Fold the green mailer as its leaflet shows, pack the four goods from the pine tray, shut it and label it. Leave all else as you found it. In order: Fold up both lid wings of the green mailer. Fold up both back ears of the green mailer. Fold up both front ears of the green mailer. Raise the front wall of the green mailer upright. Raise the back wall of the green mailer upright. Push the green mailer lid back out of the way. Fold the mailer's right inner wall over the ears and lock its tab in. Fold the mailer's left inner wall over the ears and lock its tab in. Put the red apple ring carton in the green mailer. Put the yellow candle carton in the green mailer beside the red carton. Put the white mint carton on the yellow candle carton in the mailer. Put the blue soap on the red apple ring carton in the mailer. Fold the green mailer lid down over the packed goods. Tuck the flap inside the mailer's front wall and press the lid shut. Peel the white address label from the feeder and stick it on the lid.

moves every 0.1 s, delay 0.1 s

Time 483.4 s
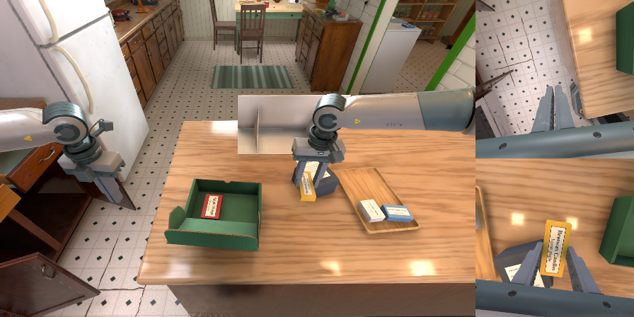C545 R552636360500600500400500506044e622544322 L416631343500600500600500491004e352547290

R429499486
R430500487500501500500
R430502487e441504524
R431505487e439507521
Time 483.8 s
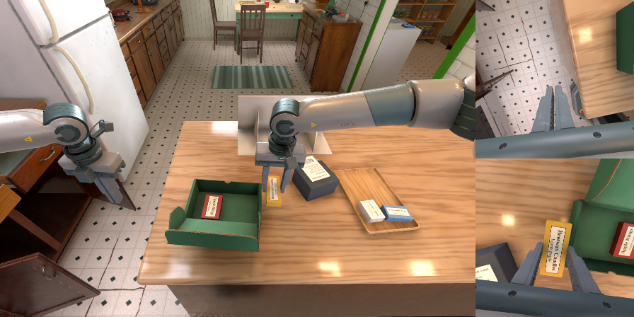C545 R526637355501600500400501507044e601545332 L416632343500600500600500491004e352547290

R435507487e440508517
R456506491500500501500e460506510
R480502495e482504504
hold
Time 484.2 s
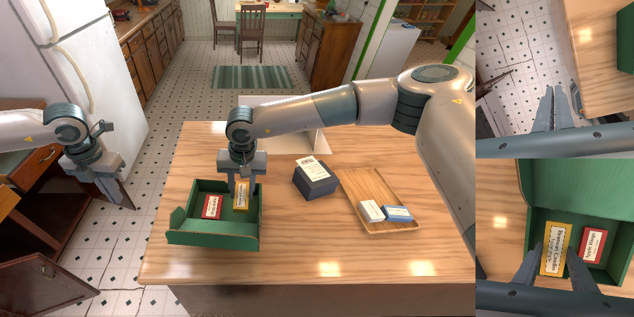C545 R506639351501600500400501508044e585547336 L417632343500600500600500491004e353547290

hold
R502499499
hold
hold
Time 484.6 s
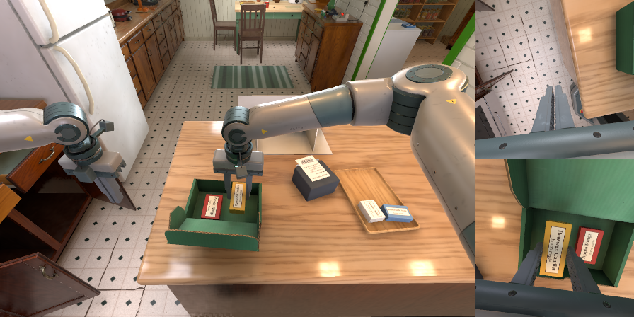C545 R505639351500600500400500508044e585547336 L417631343500600500600500491004e352547290

R500516499
R501533499
R502546499
R502545500501501500500
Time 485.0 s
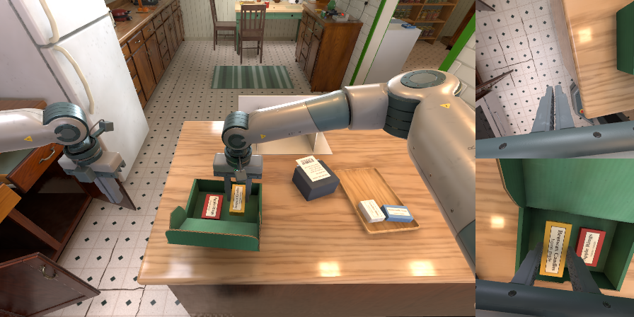C545 R505647352500600500400500508044e584553337 L417631343500600500600500491004e352547290

R501536499
R501524498
R501512498
hold
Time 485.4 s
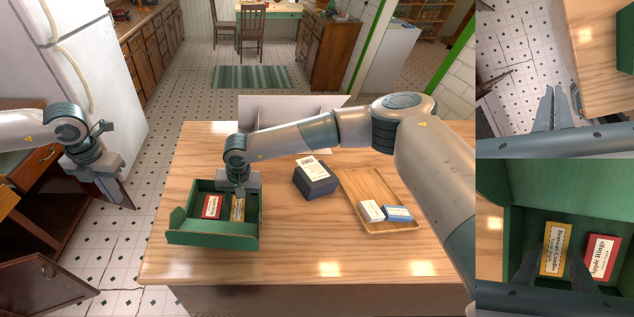C545 R505660351500600500400500509044e583561336 L417631343500600500600500491004e352547290

hold
hold
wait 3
R502499499
hold
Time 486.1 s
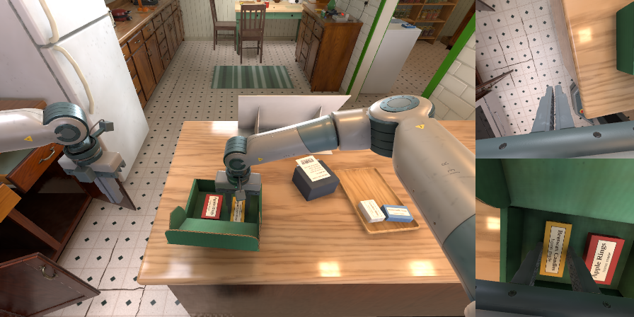C545 R505660351500600500400500509044e583561336 L417631343500600500600500491004e352547290

hold
hold
R501499499500500500512
hold
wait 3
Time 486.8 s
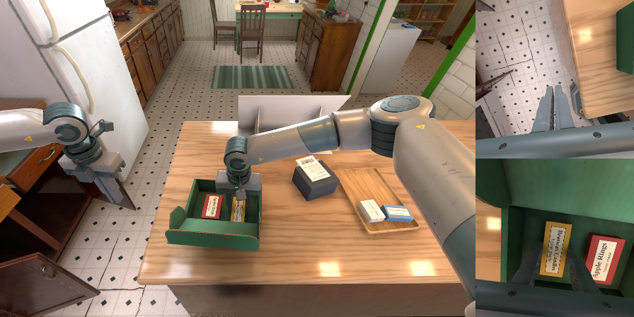C545 R505660352500600500400500509053e583561336 L417631343500600500600500491004e352547290

hold
R501495499
R501474499
R503451499e506467501
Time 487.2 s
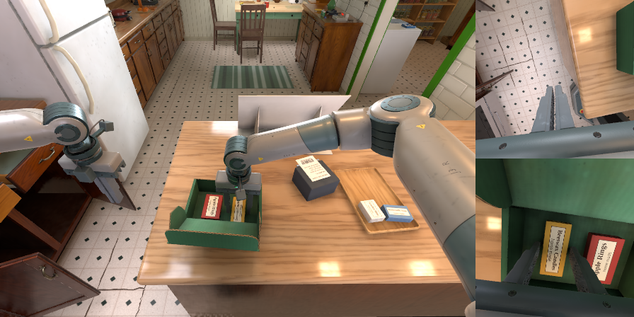C545 R505658351500600500400500509056e583559336 L417631343500600500600500491004e352547290

R516443499500505500500
R533451498500511500500
R552468498500517500500
R565482499500521500500
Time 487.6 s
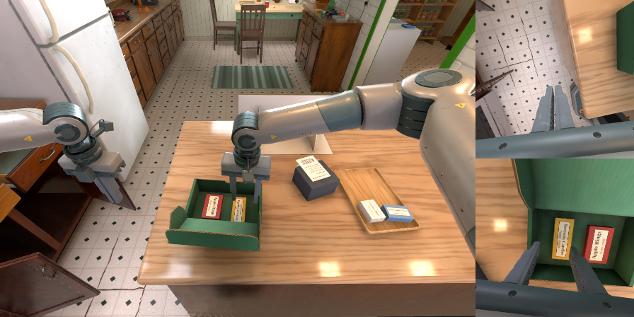C545 R516639352500600501402500520056e595546334 L417631343500600500600500491004e352547290

R572491499499524500500
R572494499499525500500e560493473
R572495498499524500500
R571496498500524500500
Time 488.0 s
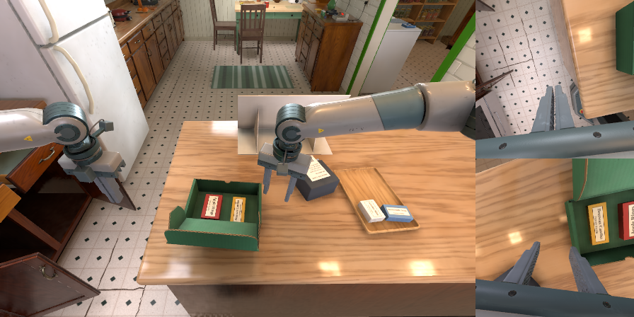C545 R541637352499600500413499549056e618543324 L416631343500600500600500491004e352547290

R572497498500524499500
R572500498500524499500e549500463
R573501499500524500500e547500460
R572503499500524500500e542501460
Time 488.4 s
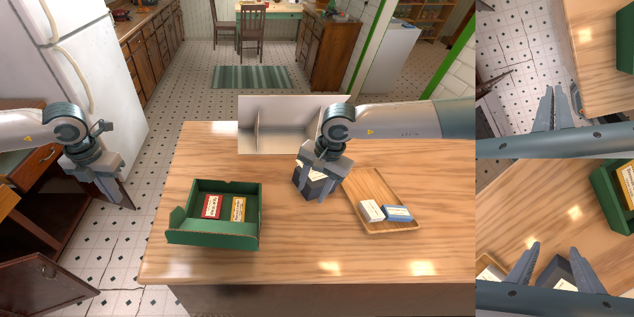C545 R567637352500600500432499573056e638544310 L416631343500600500600500491004e352547290

R572506499500525500500
R571508499500525499500
R571511499500524499500
R570514499500524499500
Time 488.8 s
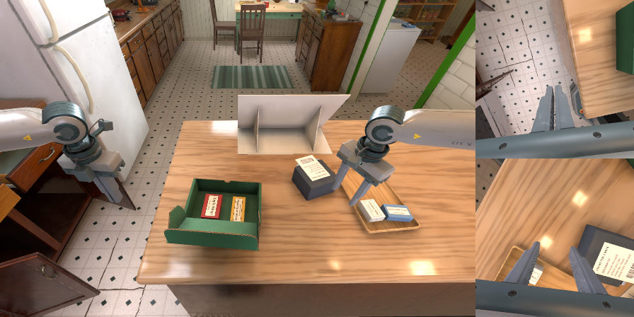C545 R594639352500600500458499591056e651546294 L416631343500600500600500491004e351547290

R570516499500524500500e521509469
R565516499500523500500e517507473
R545511498500515500500
R521505498500507499500
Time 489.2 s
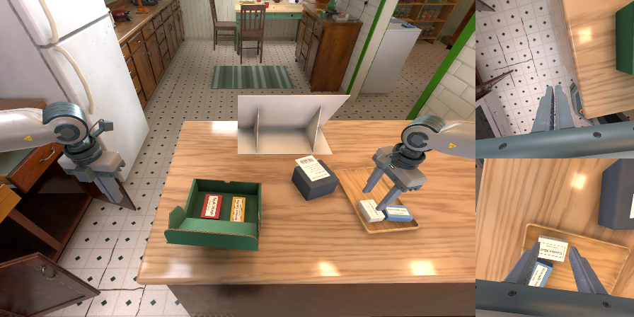C545 R617646352499600500485500599056e659549283 L416631343500600500600500491004e351547290

R504500499
hold
hold
hold
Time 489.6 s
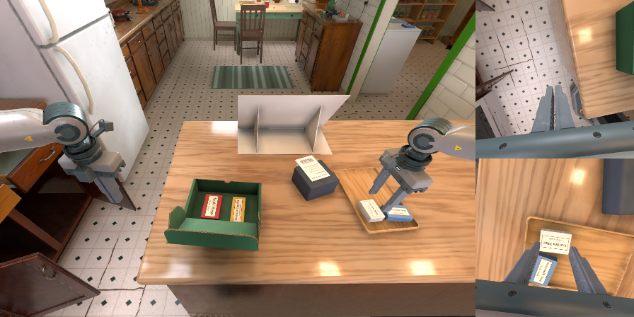C545 R618646352500600500486500599056e659549283 L416631343500600500600500491004e352547290

hold
hold
R499499499
hold
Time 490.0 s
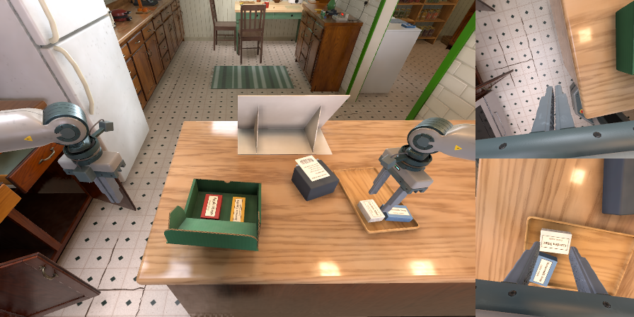C545 R618646352500600500486500599056e659549283 L416631343500600500600500491004e351547290

hold
hold
hold
R500499499500500500526
hold
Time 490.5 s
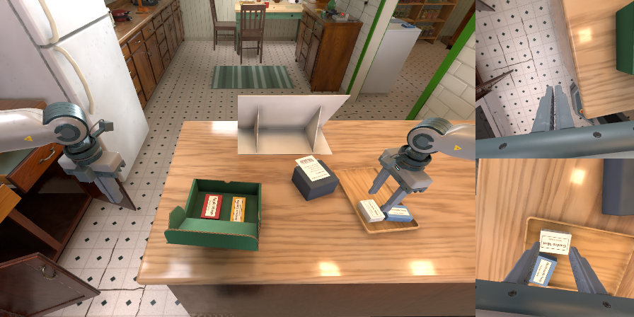C545 R618646352500600500486500599065e659549283 L416631343500600500600500491004e351547290

hold
hold
R500509498
R500526498
R500538498
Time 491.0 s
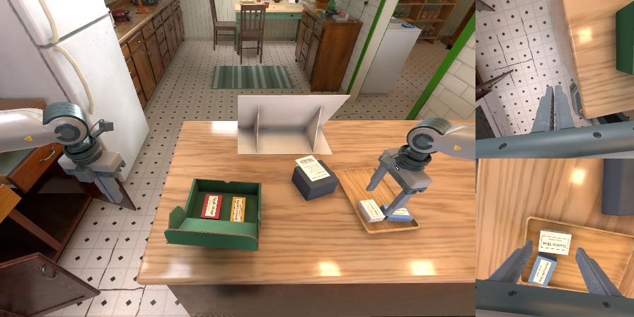C545 R618648352500600500486500599082e658551284 L416631343500600500600500491004e351547290

R500539499
R501529499
hold
R500504499
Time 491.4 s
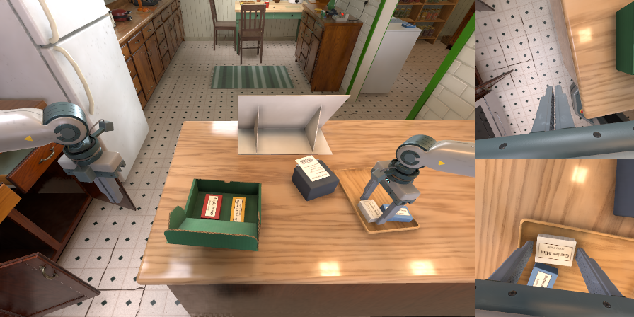C545 R618661352500600499486501599082e657556286 L416631343500600500600500491004e351547290

R499499499501500500500
hold
hold
R500499499500500500497
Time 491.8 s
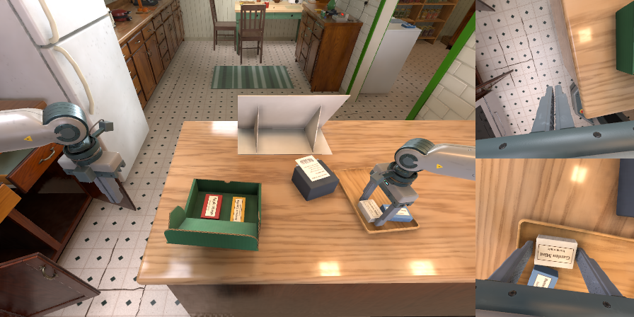C545 R618661352500600500486500599082e657556286 L416631343500600500600500491004e351547290

R500499499500500500496
R500499499500500500497
hold
R500499499500500500497
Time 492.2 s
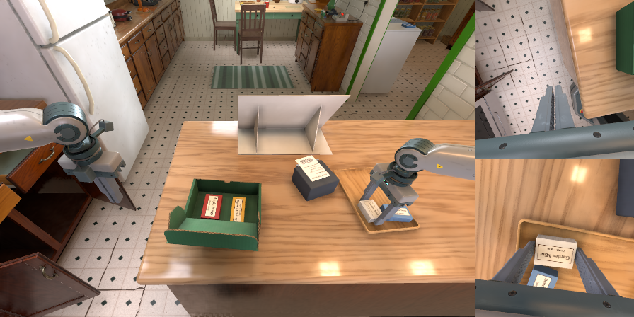C545 R618661352500600500486500599076e657556286 L416631343500600500600500491004e351547290

hold
R500499499500500500497
hold
R500499499500500500497
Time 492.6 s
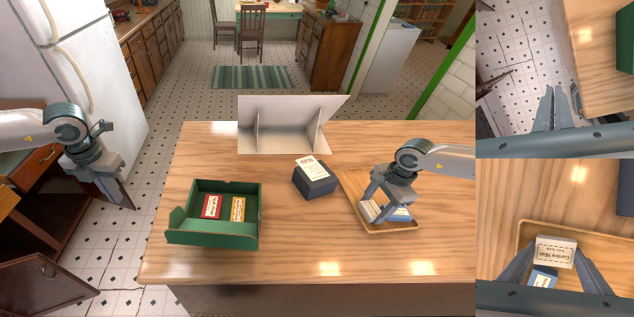C545 R618661352500600500486500599070e657556286 L416631343500600500600500491004e351547290

hold
hold
hold
R494488499
R483468499500501500500e499484504
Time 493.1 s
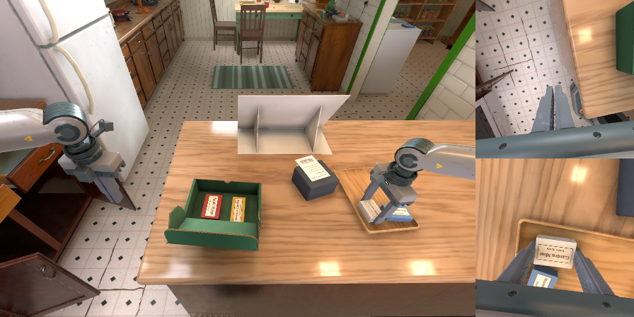C545 R617660352500600500486500599069e657556286 L416631343500600500600500491004e351547290

R466457499501502500500
R448461500500503500500
R435471500500504500500
R430476500500504500500e473488538
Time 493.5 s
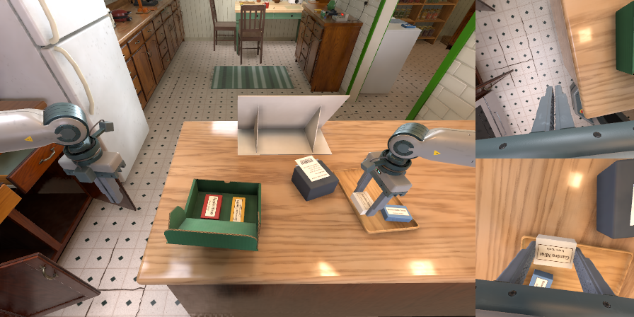C545 R601647352500600501490500599069e653550292 L416631343500600500600500491004e351547291

R429478500500504501500e468487540
R429479499500504501500
R428482499499504501500
R428483500500504500500
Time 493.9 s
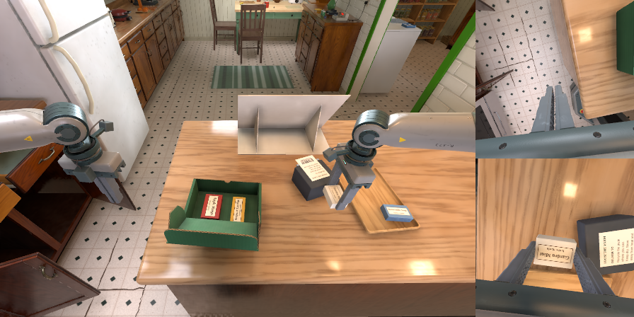C545 R574639352500600501495499600069e641544306 L416631343500600500600500491004e351547290

R427489499500504500500
R427493499500504501500e447496541
R427496500500504501500
R427497500500504501500
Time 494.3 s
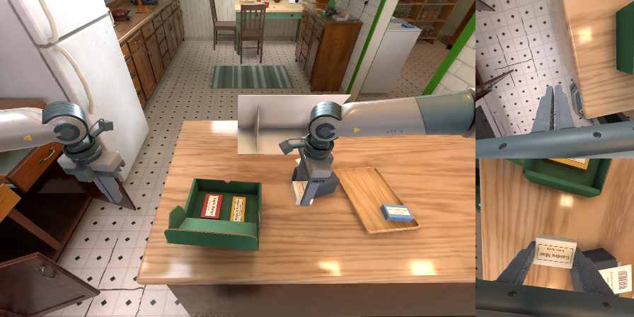C545 R547636353500600500500500600069e622543321 L416631343500600500600500491004e352547290

R427500499500504501500
R427500500500504501500
R427503500500504501500e433505526
R428507500501504501500e432509522
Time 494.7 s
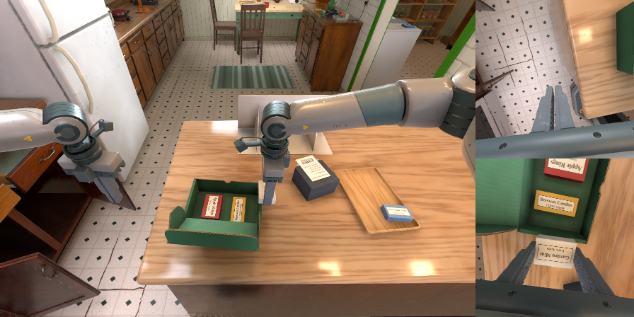C545 R520637353500600499506501600069e599545332 L416631343500600500600500491004e352547290

R442508499e446510515
R468505499e467509508
R490500500
hold
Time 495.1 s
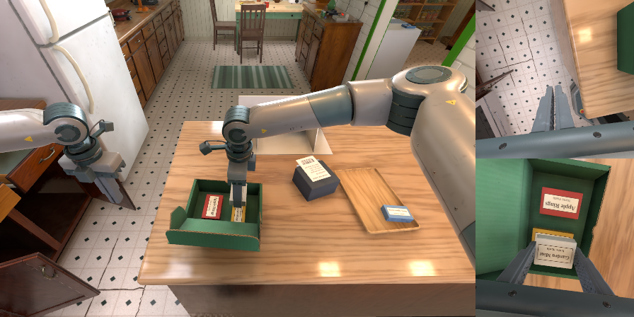C545 R505639353500600500508500600069e586547336 L417632343500600500600500491004e353547290

hold
hold
hold
R500514498
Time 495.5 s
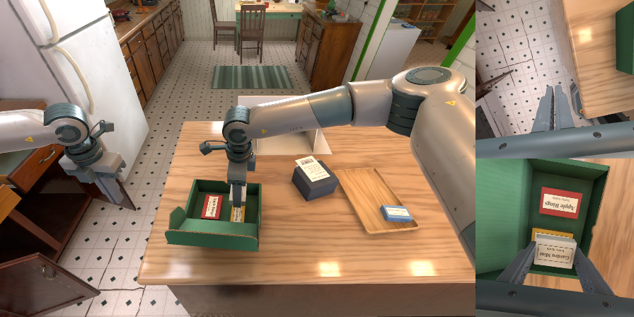C545 R505639353499600501508500600069e585547336 L417632343500600500600500491004e352547290

R502529498
R503538498499501499500
R502536499
R501528498
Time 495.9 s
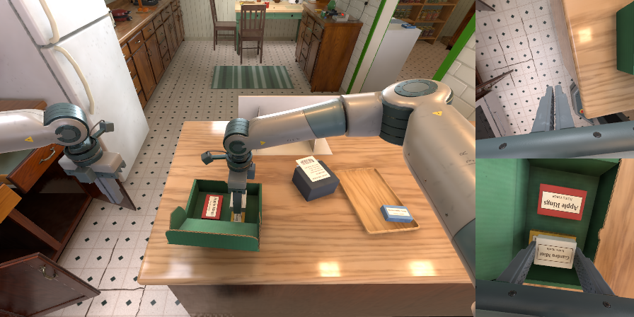C545 R505651353500600499509501600069e584555336 L417632343500600500600500491004e352547290

R501519498
R501509499
hold
R501500499
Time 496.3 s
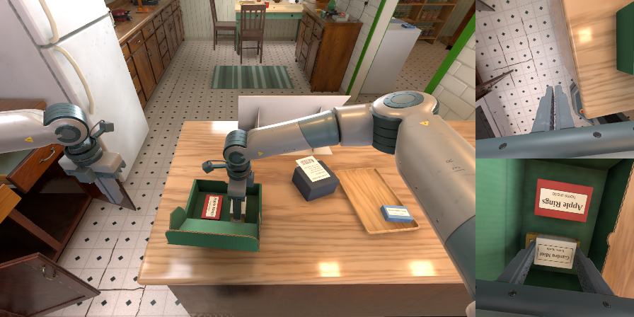C545 R505657353500600500509500600069e583559337 L417632343500600500600500491004e352547290

hold
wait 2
R501500499500500500508
hold
hold
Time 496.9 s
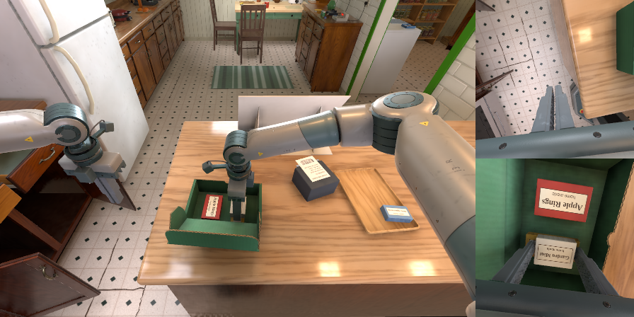C545 R505657353500600500509500600077e583559336 L417632343500600500600500491004e352547290

hold
R501494499
R502472499
R507451499e510467499 Le501499502
R526450498
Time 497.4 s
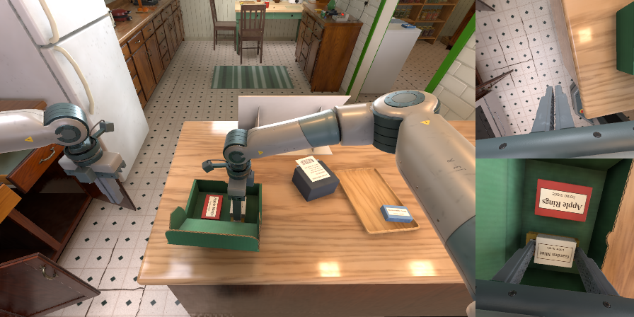C545 R506651353500600500509500600077e585553336 L417632343500600500600500491004e352547290

R548464497
R566481496
R572488497
R574493497
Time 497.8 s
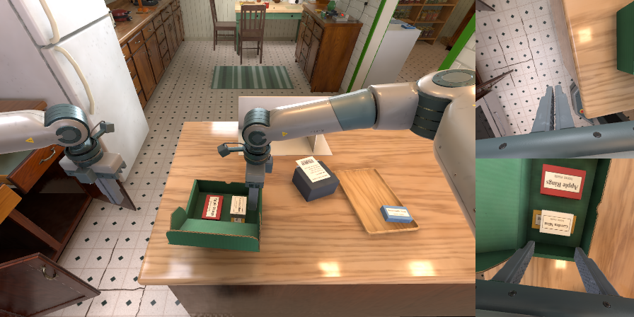C545 R523640352500600500509500600077e605547330 L417632343500600500600500491004e352547291

R573494497e559493470
R573495496e556493467
R573496496
R574497497
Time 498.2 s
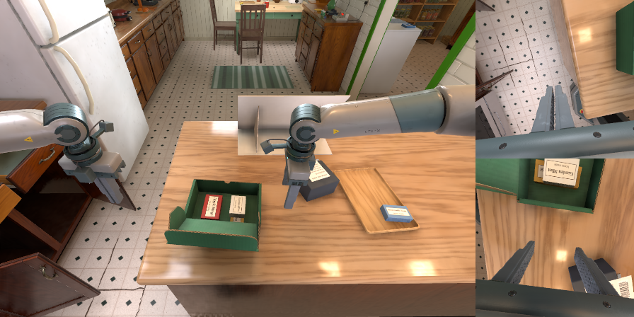C545 R550637352500600500509500600077e627543318 L416631343500600500600500491004e352547290

R574499497
R574500497e545501458
R574500496e541501457
R573502496e537501457
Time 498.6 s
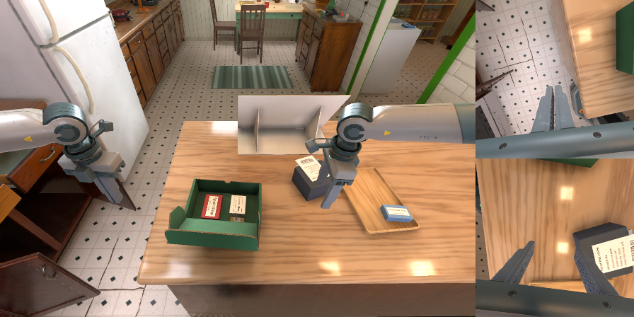C545 R577637351500600500509500600077e645544302 L416631343500600500600500491004e351547290

R573504497
R572506497
R573509497
R572512497
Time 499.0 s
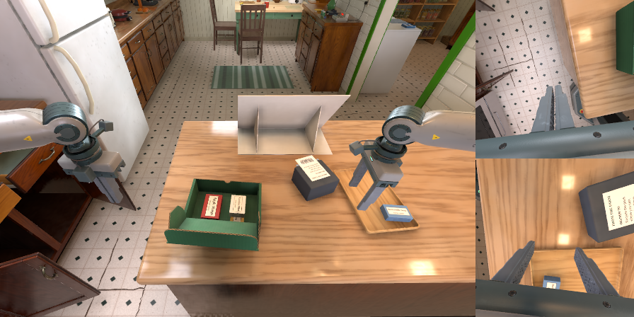C545 R603638350500600500509500600077e657546286 L416631343500600500600500491004e351547290

R572514497e517506469
R571515497
R566514497
R545509497
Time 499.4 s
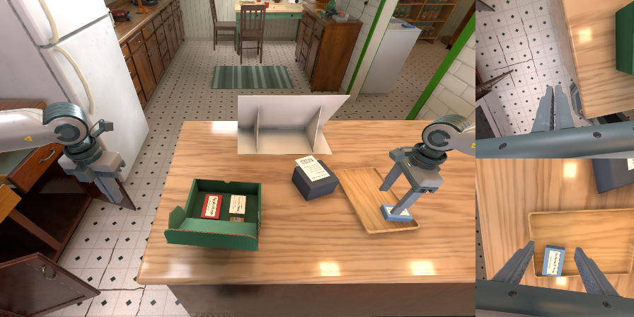C545 R630644350499600500509500600077e663549275 L416631343500600500600500491004e351547290

R521504498
hold
hold
hold
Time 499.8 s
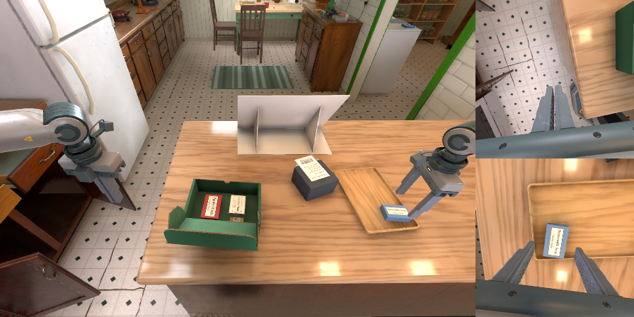C545 R638646349500600500509500600077e663550273 L416631343500600500600500491004e351547291

hold
hold
R500516499500500500485
R500531500
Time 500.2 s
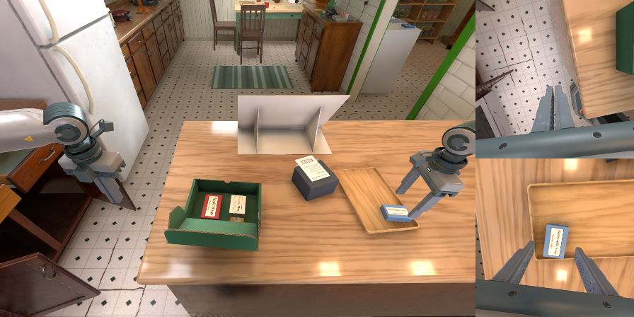C545 R638646350500600500509500600074e663551273 L416631343500600500600500491004e351547291

R500538499
R500531500
R500518499
hold
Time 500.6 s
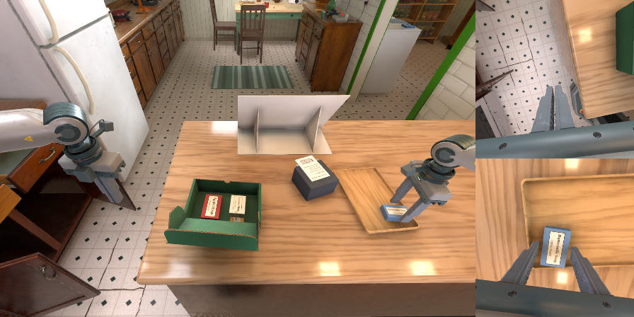C545 R638659350500600499509501600062e662555276 L416631343500600500600500491004e351547290

R499500499501501500500
hold
hold
R500499499500500500497
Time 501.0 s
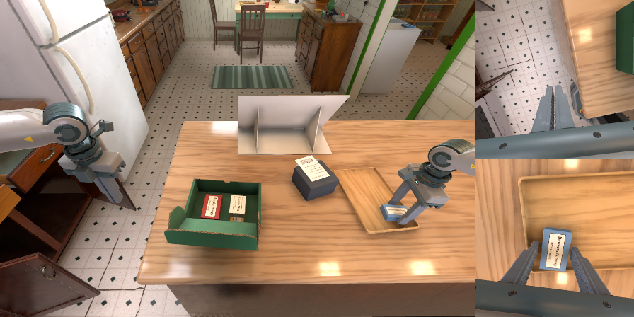C545 R638660350500600500509500600062e662555276 L416631343500600500600500491004e351547291

R500499499500500500496
R500499499500500500497
hold
R500499498500500500497
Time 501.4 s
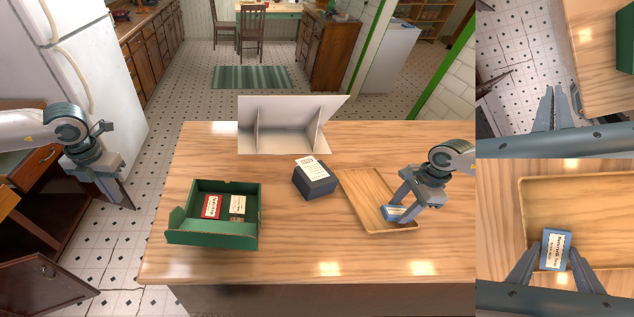C545 R638660350500600500509500600056e662555276 L416631343500600500600500491004e351547290

hold
R500499499500500500497
hold
R500499499500500500497
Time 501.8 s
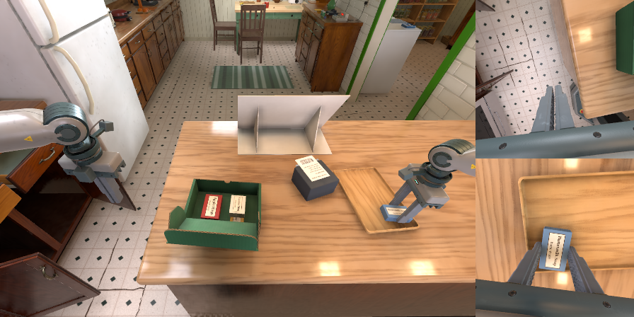C545 R638660350500600500509500600050e662555276 L416631343500600500600500491004e351547290

hold
R497496499500499500500
R487480499500496500500e499491503
R474463500501492500500e499484503 Le501500502
R454461501501487500500e495482510
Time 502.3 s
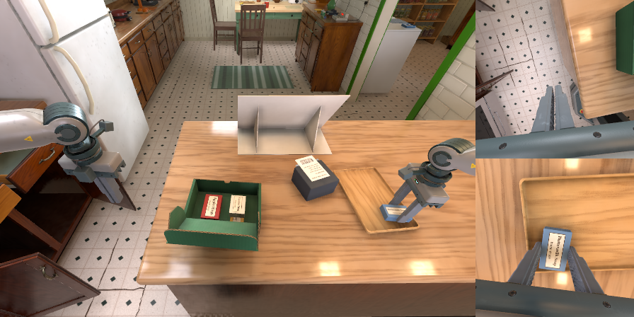C545 R636656350500600500506500600049e662553276 L416631343500600500600500491004e351547290

R439471500500482500500
R429480501499480500500
R426483502499479500500
R427484502500479501500e475491540
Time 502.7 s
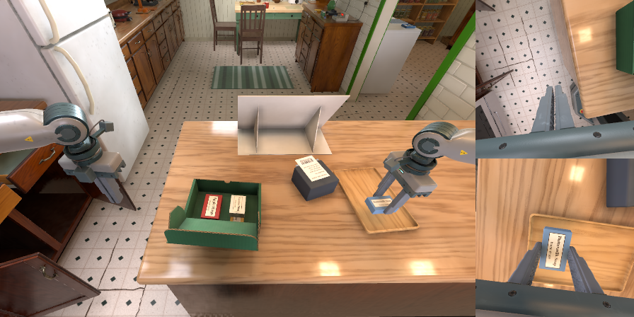C545 R614646350500600500484500599049e657549286 L416631343500600500600500491004e351547291

R427484501500478501500
R428484500500479501500
R427485500500479500500
R427487501500479500500e460492545
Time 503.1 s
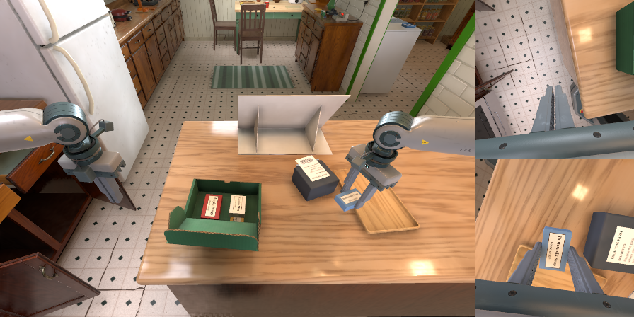C545 R587640351500600500458500591049e647545300 L416631343500600500600500491004e351547290

R427489501500478501500e455492545
R427491501500478501500e451494544
R427494501500479501500e448498542
R427496501500479501500e445501540
